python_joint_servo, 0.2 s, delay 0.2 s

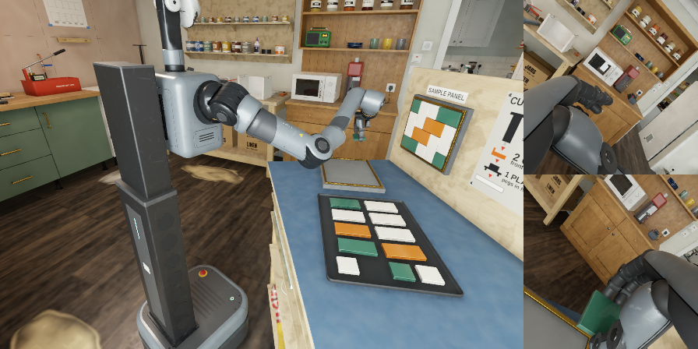R joints 34 49 -3 84 64 -69 -27, 696 -391 163, 23 -1 -97, 82 54 19, 46, tips 16 11 123, 26 73 125, 6 73 124, -13 42 57. L joints -18 36 32 135 -118 40 -107, 494 277 316, 67 -72 -15, -74 -67 -6, 96, tips 17 13 122, 29 -106 123, 6 -107 125, -18 -107 121. Torso joints 688. Base. Camera -433 -787 509, 68 58 -45, 66 -75 2
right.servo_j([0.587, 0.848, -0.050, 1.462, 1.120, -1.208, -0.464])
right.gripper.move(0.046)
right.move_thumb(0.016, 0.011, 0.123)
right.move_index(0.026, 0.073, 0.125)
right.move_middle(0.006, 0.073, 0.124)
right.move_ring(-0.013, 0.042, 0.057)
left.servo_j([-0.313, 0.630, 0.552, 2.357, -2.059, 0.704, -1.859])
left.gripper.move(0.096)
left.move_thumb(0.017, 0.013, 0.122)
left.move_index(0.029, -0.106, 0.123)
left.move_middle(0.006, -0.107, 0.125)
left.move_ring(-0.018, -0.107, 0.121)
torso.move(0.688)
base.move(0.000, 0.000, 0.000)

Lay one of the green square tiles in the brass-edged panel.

right.servo_j([0.773, 0.826, -0.132, 1.226, 1.175, -1.327, -0.482])
right.gripper.move(0.031)
right.move_thumb(0.018, 0.024, 0.122)
right.move_index(0.025, 0.064, 0.124)
right.move_middle(0.006, 0.068, 0.123)
right.move_ring(-0.013, 0.041, 0.057)
left.servo_j([-0.314, 0.630, 0.552, 2.357, -2.057, 0.703, -1.861])
base.move(0.000, 0.000, -0.001)
